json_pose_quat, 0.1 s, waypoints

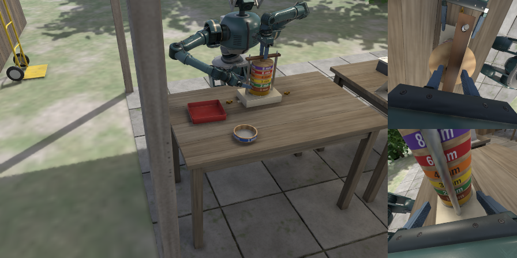R 421 -119 132, -1 91 -42, 100 0 -2, 110. L 425 -21 296, 0 0 -100, -100 0 0, 42. Base. Camera 1970 -870 1014, -78 21 -59, 27 96 -2
{"right": {"position": [0.421, -0.119, 0.132], "rotation": [0.387, -0.598, -0.593, -0.375], "gripper": 0.110}, "left": {"position": [0.425, -0.021, 0.296], "rotation": [0.002, 0.707, -0.707, 0.000], "gripper": 0.042}, "base": [0.000, 0.000, 0.000]}

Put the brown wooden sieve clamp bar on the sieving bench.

{"right": {"position": [0.422, -0.120, 0.133], "rotation": [0.386, -0.597, -0.593, -0.377]}, "left": {"rotation": [0.001, 0.706, -0.708, -0.001], "gripper": 0.012}}
